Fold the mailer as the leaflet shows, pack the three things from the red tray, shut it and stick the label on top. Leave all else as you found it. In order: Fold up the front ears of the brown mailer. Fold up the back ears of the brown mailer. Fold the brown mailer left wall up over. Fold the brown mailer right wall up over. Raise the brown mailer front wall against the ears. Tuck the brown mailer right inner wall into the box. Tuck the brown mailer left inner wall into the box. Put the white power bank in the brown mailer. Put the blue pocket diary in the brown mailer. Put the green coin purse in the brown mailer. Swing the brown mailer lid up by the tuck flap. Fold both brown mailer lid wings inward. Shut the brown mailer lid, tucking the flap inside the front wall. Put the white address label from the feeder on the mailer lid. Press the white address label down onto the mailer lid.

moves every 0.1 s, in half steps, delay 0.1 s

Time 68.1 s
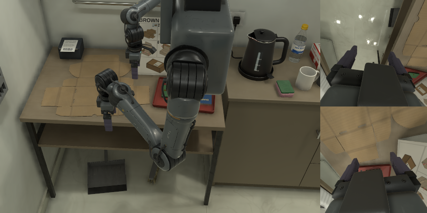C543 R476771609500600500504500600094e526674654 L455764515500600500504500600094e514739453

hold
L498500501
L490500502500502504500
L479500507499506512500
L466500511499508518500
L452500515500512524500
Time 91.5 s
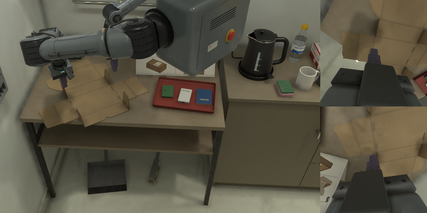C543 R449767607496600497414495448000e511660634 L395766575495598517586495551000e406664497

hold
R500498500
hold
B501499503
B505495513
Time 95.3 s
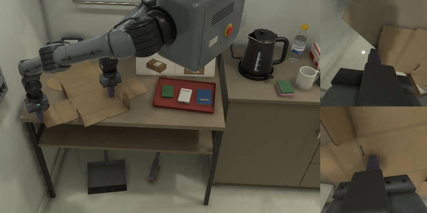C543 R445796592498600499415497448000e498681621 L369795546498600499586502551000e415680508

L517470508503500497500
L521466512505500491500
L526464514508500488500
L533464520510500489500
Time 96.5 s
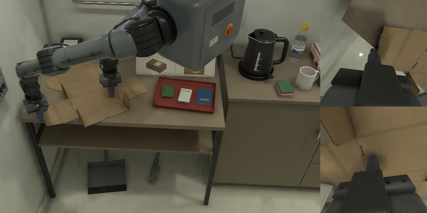C543 R445796592497600498415497448000e498681621 L369795546500600507586496551000e414679503

L522466514514502487500
L534460522517502484500e485472467
L545460530517504479500
L553468535516504473500
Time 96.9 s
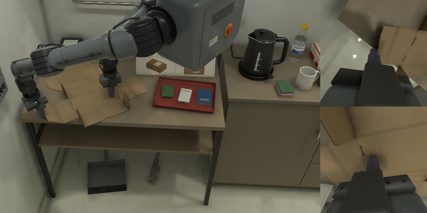C543 R445796592498600499415498448000e498681621 L373787548510598517585482550000e412676497

L558480535514504474500
L544492524509502481500
L530508513505502487500
L519530507
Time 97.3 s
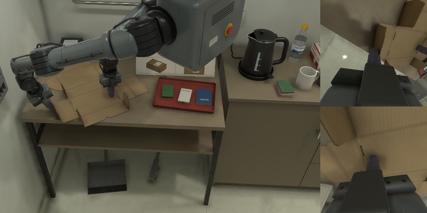C543 R445796592498600499415497448000e498681621 L382784555526593525581465546000e411675497

L506546499497500499500
L497548493487500510500
L493542490478498519500
L499532494474498525500
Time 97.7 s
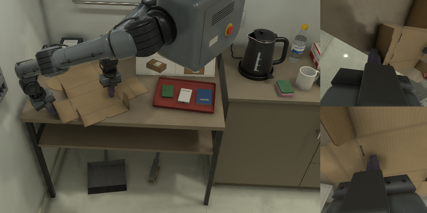C543 R445796592498600499415497448000e498681621 L382792554523595520583470548000e414679502

L505522497474500525500
L512510503483500516500
L517502508
L513494505
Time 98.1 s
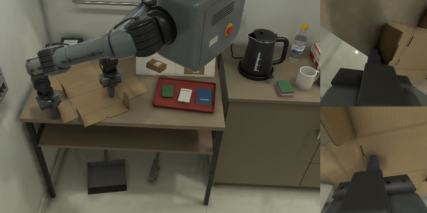C543 R445796592498600498415497448000e498681621 L384796554509599506585489551000e414680505

L513486505
L514478507501500497500
L518472510502500495500
L523470511505500491500
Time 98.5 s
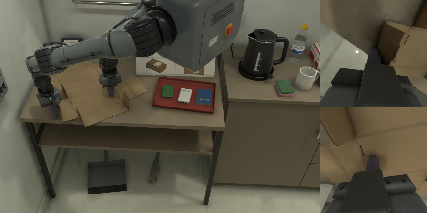C543 R445796592498600499415497448000e498681621 L384792555509599506585490552000e413678503

L526470514508500488500e490480487
L532472516510502484500
L535476519510502482500
L539482522510500482500
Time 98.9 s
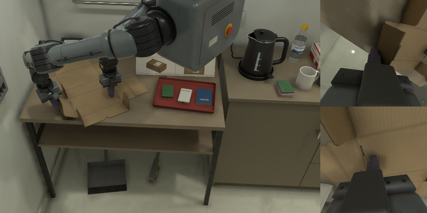C543 R445796592498600499415498448000e498681621 L388784557517598511584480550000e411674499

L541490523510500482500
L545498526509500485500
R500512500499502503500 L547504527
L545510526500500500500
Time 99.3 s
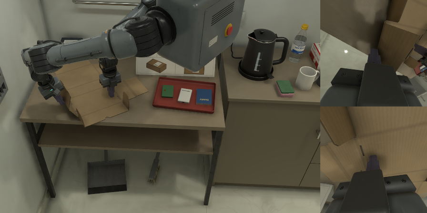C543 R445796592498600499414497448000e498681621 L395781561527595516581469549000e411673498

L522500514498500505500
R503512501 L485498491496500506500
L451496470495500509500
L426490455493500514500
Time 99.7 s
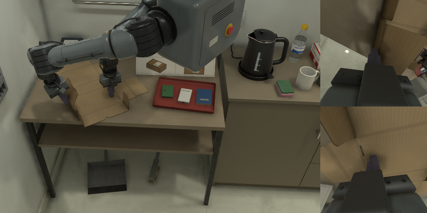C543 R445796592497600498414497449000e499681621 L396781562523596514582473550000e411674498

L417482448490500516500
L432462457490500516500
L453442469490500516500e487454482
L480430485491500513500e488450479
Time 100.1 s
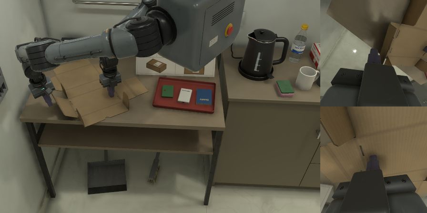C543 R445796592497600498414497449000e499681621 L380775552512599507585486551000e409669496

L497426499495500509500e490456478
L505454502498500505500
L502486499
hold
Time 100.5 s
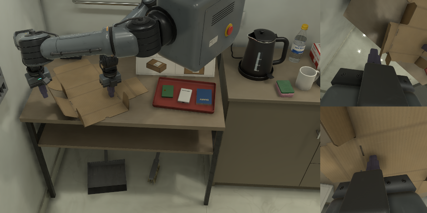C543 R445796592497600498414497449000e499681621 L379762551505600504586493551000e407660491

hold
R518482511 L539500522
R539458522e516462563 L575498543498500501500
R564464539502500499500 L588498556
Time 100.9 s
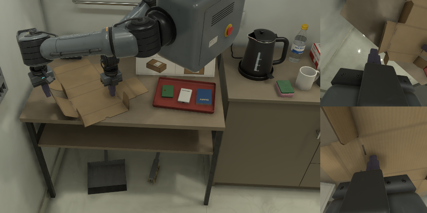C543 R448793593497600498414496449000e499680624 L384762554505600503586494551000e407660492

R580486549501500497500 L584498554499500503500
R586496548 L584502547
R589498549501500497500 L581512546498500501500e505512544
R587500550 L564538539e508518545
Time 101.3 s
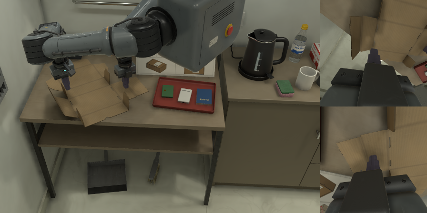C543 R465789603498600499414498449000e508674641 L403762566504600503586495552000e408662497

R584500549501500497500 L543564526e512536536
R583506546 L518582510498500501500e516546530
R574516541 L502588499e517546523
R545532526e536520516 L494588496e517546518
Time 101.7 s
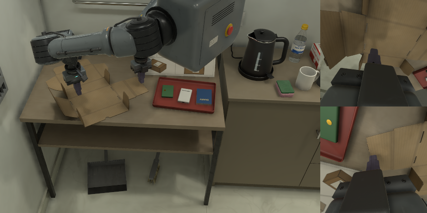C543 R484790614499600500414499449000e521671654 L411777571503600501586497551000e410669506

R512540508e519540498 L491584495e521544517
R499528498e507530492 L490564493e517532512
Re502512495 L497542497
L499528503
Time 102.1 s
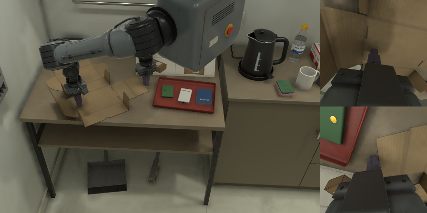C543 R488796616500600500414500449000e527677655 L410793569503600501586497552000e415678510

R498500501 L501522502
R491500495 L499514498
R488502492
R489500494 L501512497
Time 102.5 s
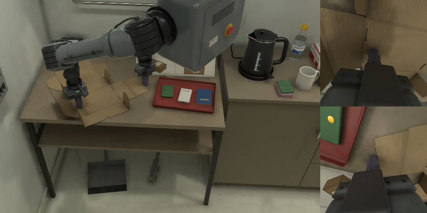C543 R486796615499600500414499449000e526677655 L410796570503600502586496551000e416681511

R490498493 L501512497501500502500
R490498493500500500500
hold
hold
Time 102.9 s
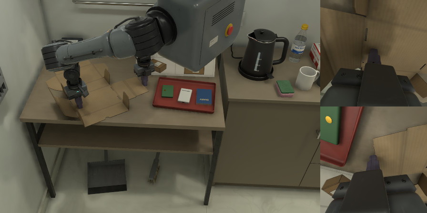C543 R486797615501600501414501449000e525677654 L410796570503600502586497551000e416681511

R491492495
R490482498
R488472497
R486466493
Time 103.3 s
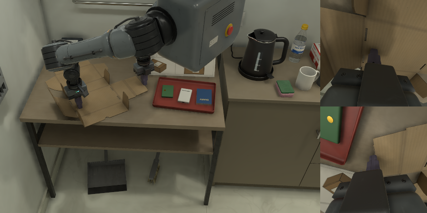C543 R485794615501600501414501449000e525676654 L409796570502600502586497552000e416681511

R482464489496500506500 L504512498
R475462485492500512500
R469462481492500512500
R474470481493500510500
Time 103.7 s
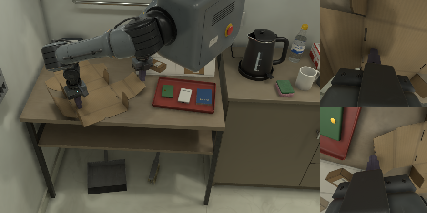C543 R482787614497600498414496449000e526672656 L409796570502600501586498552000e416681511

R505498502499500503500
R540528524503500497500
R538550520504500494500
R517558508
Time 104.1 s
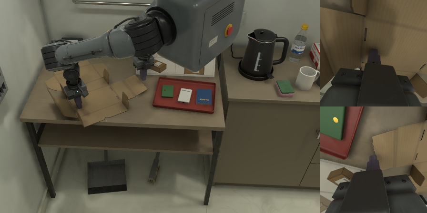C543 R485788616497600499414497449000e529672658 L409796570502600502586497552000e416681511

R498542496498500501500
R493514494496500506500
R488486492491500515500
R483468488488500521500e534480526
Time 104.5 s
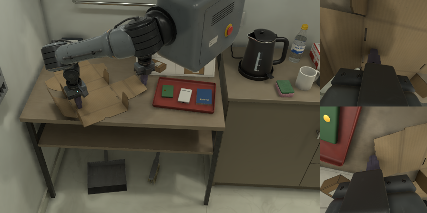C543 R484795615494600497414493449000e529677656 L409796570502600502586497552000e416681511

R470458483487500524500
R458456475487500524500
R448462469486500522500
R445474466486500522500
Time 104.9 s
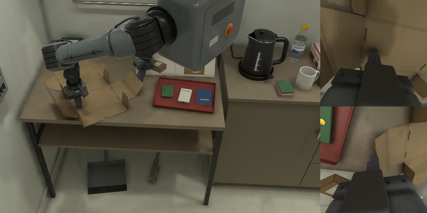C543 R479786611478597487417474450000e537673662 L409796570502600501586498552000e416680511

R460492475490500516500
R475508485493502510500
R487530491
R499546498500500500500
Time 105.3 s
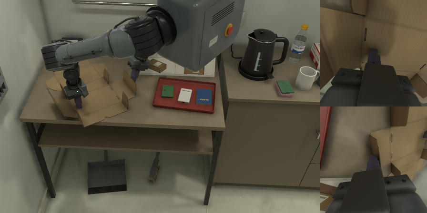C543 R471785607468593481420463453000e538675662 L409796570502600502586497552000e416681511

R510546502508498488500
R513538505515500475500
R505528502519500469500e424504456
R500520500520500471500e422502450
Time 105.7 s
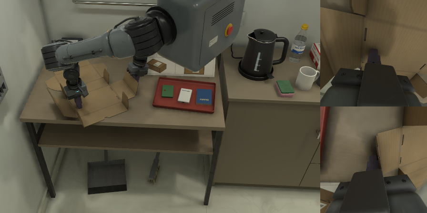C543 R472794607480597488417477450000e532679657 L409796570502600502586497552000e416681511

R493510494511500482500
R490500492
R490490493
R491482495
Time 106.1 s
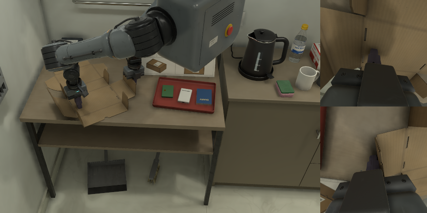C543 R470796606491599494415489449000e520680649 L409796570502600502586497552000e416681511

R491474495501500502500
R490470493500500504500
R488468492496500506500
R484466490493500510500
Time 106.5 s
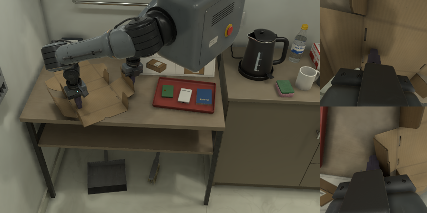C543 R468790605489599494415487449000e520677650 L409796570502600502586497552000e416681511

R481468487493500514500
R478472486491500515500
R478478486490500516500
R475482485491500515500
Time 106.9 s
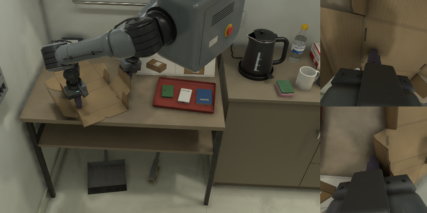C543 R464784602479597487417475450000e523675654 L409796570502600502586497552000e416681511

R472488482493500510500
R468494479496500506500
R471498480500500500500
R481500487504500494500
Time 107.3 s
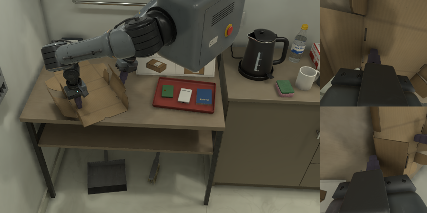C543 R457781598473595484419468451000e524676654 L409796570502600502586497552000e416681511

R514500507505500491500e489488496
R552498531505500491500e518482520 L505504497
R578492545508500488500e533476533 L506466499
R584482549510500482500e529470530 L506422499
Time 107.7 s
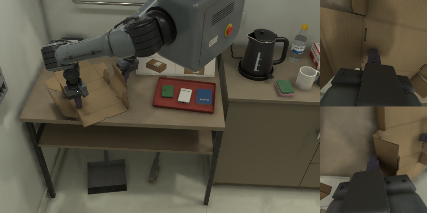C543 R463781602479597487417475450000e522674653 L410795570503600502586497551000e416681511

R567462540510500482500 L497396499
R545444530510500484500 L496394500
R522430514509500487500 L500396500499500498500e481444478
R503426501507500490500 L503402501e484444485
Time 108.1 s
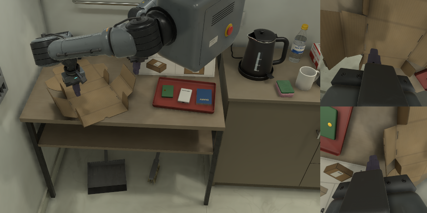C543 R476771610491599495415489449000e527666659 L410773570502600502586497551000e411670504

R495452498 L500440500
R497484499501500497500
hold
hold
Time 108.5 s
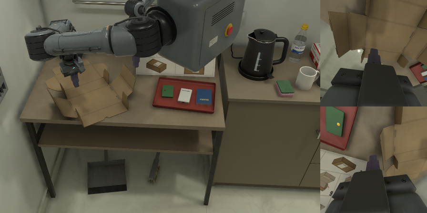C543 R476762609494600497415493448000e525659659 L410762570503600502586497551000e408663502

R490484459499532498540 L505502515499538498500
R482470418498562496540 L513504529499576498500
R479466402498572496540e431506446 L515506533499588498500
R479468402498572496540e422484435 L516508530498590496500
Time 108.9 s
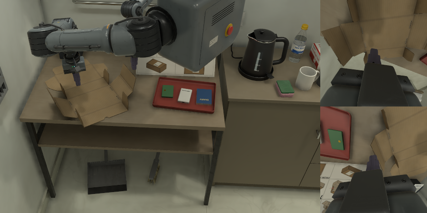C543 R473758598495600498403494476000e519660655 L412763574504600500598496517000e409662507

R478478400497574495540e416470422 L516506535500590496500
R478492400499576494500e424488416 L513506534501590497500
R478506400499576494500e436506415 L517508532499590498500
R480520399498576496500e446520412 L521516532499586498500
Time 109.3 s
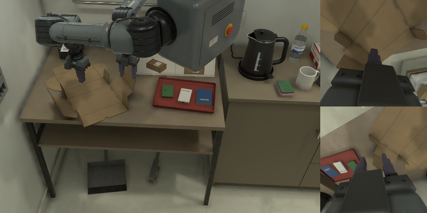C543 R468754576498600499405498533047e502657639 L415764581506600496586493450000e412659519

R482534405498574496500e458536414 L534540526499572498500
R483546411498568496500 L545566517499554498500
R485562425498556496500 L543582507499528498500
R489580443499542498500 L534586502500508500500
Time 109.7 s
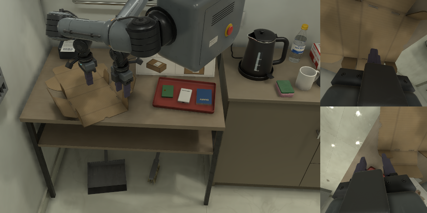C543 R464763555501600499436501576047e492665619 L423775587505600492552491415000e417662531

R492594468500524500500 L520582500e526548519
R497600488500510500500 L506572499
R498598501e527574477 L500550500
R499590503499500503500e535578484 L500532500
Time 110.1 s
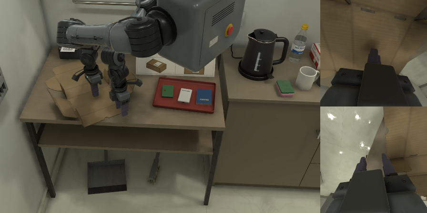C543 R463784549502600499449502586047e493679607 L427792586504600492551491414000e423673536

R501564502e527556487 L498526501
R501536502e516532492 L500522500
R493514510e507512501 L500516500
R491504519500500500500
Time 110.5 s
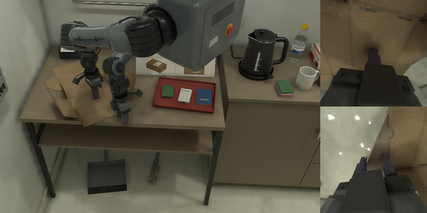C543 R463796549501600499449502586047e498691604 L427796586505600492551491415000e426676537

R493498519
R495500513
R498500505
hold
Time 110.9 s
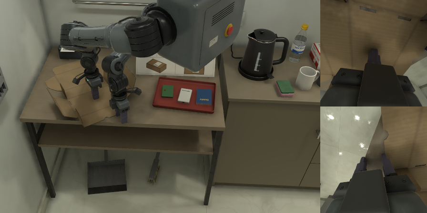C543 R461796552501600498449502586046e499691605 L427796586505600492551491415000e426677537

hold
R497494508
R497488512500498500500
R497482512503498501500
R495476513
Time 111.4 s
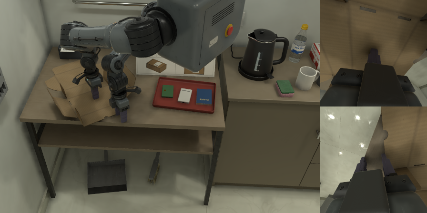C543 R461795552501600498448502585046e498691606 L427796587504600492551491415000e426677537

R493472514506500504500
R490468518510500507500
R489468523512500508500
R486470522513500509500
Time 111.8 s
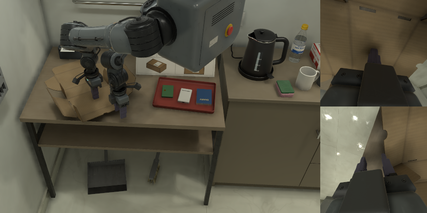C543 R460789554499600502448498585045e497688608 L426796587504600493551492415000e426677537

R481470511511500515500
R468474497506498523500
R442508485498494534500
R422542483492494541500e516526506
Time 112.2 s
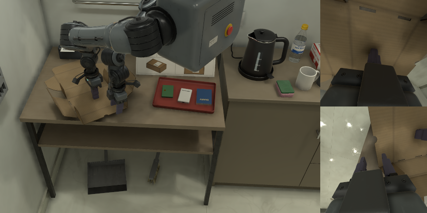C543 R454784554484599507448486584047e496685609 L426796587504600492551491415000e426677537

R422548488493494538500e522538501
R435540493496494530500e523538498
R459522501498496519500
R482504513
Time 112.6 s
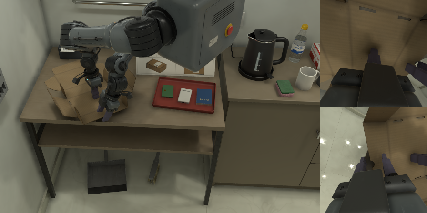C543 R438793552461592503450476583047e500692609 L426796587504600492551491415000e426677537

R491490513
R496480506500500500495
R498472505503500503500
R497470508506500504490
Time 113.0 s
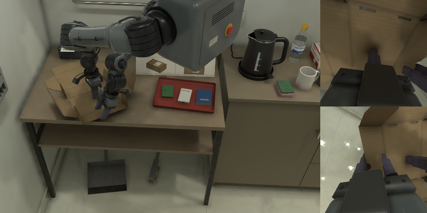C543 R436790555459591502450475583048e500691611 L426796587504600492551491415000e426677537

R496470511507500506500
R491472515509500505483
R490478520509502505500
R488486521510502507489
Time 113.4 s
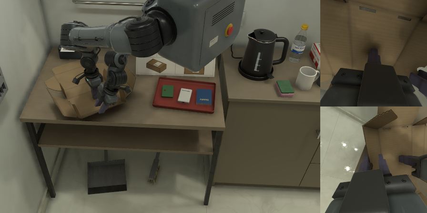C543 R436784556456590507450470581029e499688612 L426796587504600493551492415000e426676537

R492502510509502505500
R495516503507500506490
R493514510506500504500
R493504523505502502489
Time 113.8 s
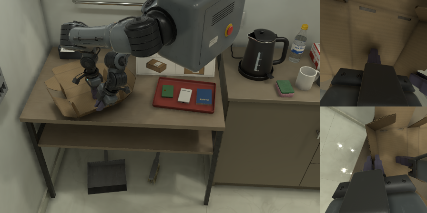C543 R434784556453588511451464580011e499688611 L426796587504600493551492415000e426677537

R493500523
hold
hold
hold
hold
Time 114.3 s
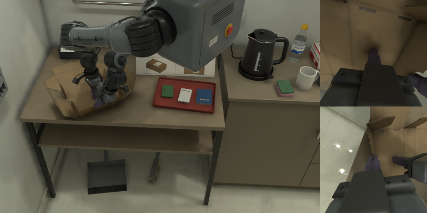C543 R433783559452587512452462579003e498688612 L426796587504600493551491415000e426677537

R503510507502500499500 L503510497
R502510508503500501500 L497500499
R502510510499502498500 L479482512
R500510513490502493500 L453464528500500500540
R496510520478500486500 L439448535500500500540
